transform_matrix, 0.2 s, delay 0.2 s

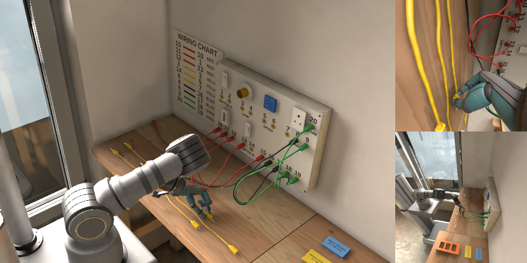R 447 40 13, 0 -72 -69, 100 0 0, 0, tips 13 31 104, 14 49 106, 6 37 58. Base. Camera -183 -690 993, 52 64 -57, 77 -63 0
matrix: 0.000 1.000 0.005 0.447 0.693 0.003 -0.721 0.040 -0.721 0.003 -0.693 0.013; gripper: 0.000; thumb: 0.013 0.031 0.104; index: 0.014 0.049 0.106; middle: 0.006 0.037 0.058
base: 0.000 0.000 0.000

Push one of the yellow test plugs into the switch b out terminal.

matrix: -0.085 0.992 0.088 0.453 0.690 0.122 -0.713 0.054 -0.718 0.000 -0.696 0.063; thumb: 0.015 0.039 0.101; index: 0.015 0.038 0.102; middle: 0.006 0.037 0.054
